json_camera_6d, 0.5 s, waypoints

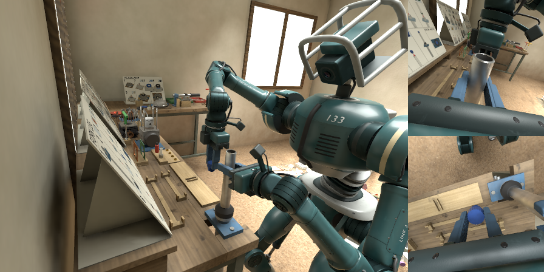R 27 91 730, -7 94 34, 42 34 -84, 31. L 67 88 635, -55 -18 81, 83 -13 54, 30. Base. Camera 488, 7 -94 -33
{"right": {"position": [0.027, 0.091, 0.730], "rotation": [0.904, -0.084, 0.418, 0.421, 0.339, -0.842], "gripper": 0.031}, "left": {"position": [0.067, 0.088, 0.635], "rotation": [-0.009, -0.975, -0.223, 0.833, -0.131, 0.538], "gripper": 0.030}, "base": [0.000, 0.000, 0.000]}

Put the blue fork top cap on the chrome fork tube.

{"right": {"position": [0.042, -0.009, 0.674], "rotation": [0.601, -0.230, 0.766, 0.796, 0.260, -0.547], "gripper": 0.026}, "left": {"position": [0.067, 0.088, 0.635], "rotation": [-0.010, -0.975, -0.223, 0.833, -0.131, 0.538], "gripper": 0.001}, "base": [0.000, 0.000, 0.000]}
